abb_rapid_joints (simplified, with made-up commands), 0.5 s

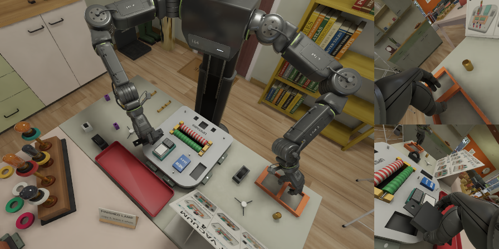R joints 89 36 -116 95 88 -26 -3, 523 -67 121, -1 0 -100, 47 88 -1, 49, tips 13 6 104, 20 68 105, 5 68 105, -9 35 48, -18 35 43. L joints 34 76 -64 97 34 -72 111, 427 521 60, 0 0 -100, -28 -96 0, 32, tips 13 -17 104, 20 -61 105, 5 -61 105, -8 -34 56, -18 -33 50. Torso joints 812. Base. Camera 833 251 813, -52 -24 -82, -47 88 4
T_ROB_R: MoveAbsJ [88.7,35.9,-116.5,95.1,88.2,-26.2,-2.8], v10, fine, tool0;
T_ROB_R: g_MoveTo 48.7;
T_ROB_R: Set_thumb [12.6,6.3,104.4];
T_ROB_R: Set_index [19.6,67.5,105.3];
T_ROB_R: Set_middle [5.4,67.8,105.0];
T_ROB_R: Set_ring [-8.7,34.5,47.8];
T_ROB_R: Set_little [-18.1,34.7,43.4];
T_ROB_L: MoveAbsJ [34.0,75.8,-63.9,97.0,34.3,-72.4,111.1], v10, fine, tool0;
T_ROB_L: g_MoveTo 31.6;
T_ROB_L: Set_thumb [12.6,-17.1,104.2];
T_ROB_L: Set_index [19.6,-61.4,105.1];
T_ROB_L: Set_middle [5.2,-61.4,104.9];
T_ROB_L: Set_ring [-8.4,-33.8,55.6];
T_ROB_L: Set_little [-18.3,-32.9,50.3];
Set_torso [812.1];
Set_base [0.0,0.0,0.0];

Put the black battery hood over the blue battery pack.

T_ROB_R: MoveAbsJ [82.5,14.4,-108.3,75.7,100.9,-32.7,-20.6], v300, fine, tool0;
T_ROB_R: g_MoveTo 34.3;
T_ROB_R: Set_thumb [13.5,23.1,102.7];
T_ROB_R: Set_index [18.8,58.0,104.3];
T_ROB_R: Set_middle [5.2,59.2,103.3];
T_ROB_R: Set_ring [-8.3,34.1,48.3];
T_ROB_R: Set_little [-17.8,34.7,43.4];
T_ROB_L: MoveAbsJ [34.0,75.9,-63.9,97.2,34.3,-72.4,111.1], v10, fine, tool0;
T_ROB_L: g_MoveTo 31.8;
T_ROB_L: Set_thumb [12.7,-16.3,104.4];
T_ROB_L: Set_index [19.6,-60.9,105.3];
T_ROB_L: Set_middle [5.2,-61.5,104.9];
T_ROB_L: Set_ring [-8.4,-33.8,56.2];
T_ROB_L: Set_little [-18.1,-32.9,50.4];
Set_base [-0.1,0.1,0.0];
